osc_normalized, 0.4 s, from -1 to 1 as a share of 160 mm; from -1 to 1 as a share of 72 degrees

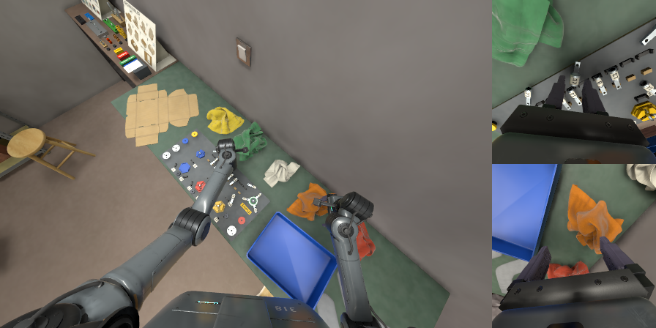R 300 -330 203, 0 0 -100, 100 0 0, 94. L 544 112 69, 0 0 -100, -99 -13 0, 34. Base. Camera 216 4 928, 36 2 -93, 7 -100 0

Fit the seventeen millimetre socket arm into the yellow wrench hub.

[0.000, 0.000, 0.000, 0.000, 0.000, 0.000, -1.00, -0.011, -0.006, -0.161, 0.000, 0.000, 0.014, 0.34, 0.000, 0.000, 0.000]
